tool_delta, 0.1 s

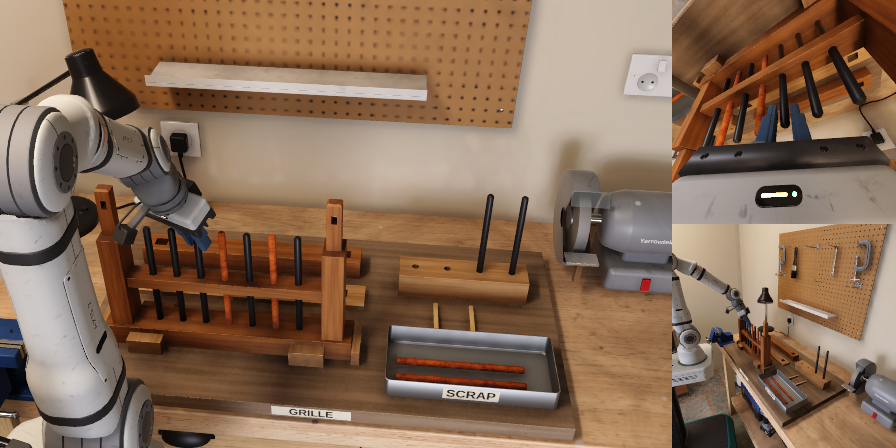R -216 754 1009, 22 90 37, -85 0 52, 17. Camera 1001, 1 58 81, 100 -1 0

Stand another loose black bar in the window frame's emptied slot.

R500500500500500500504
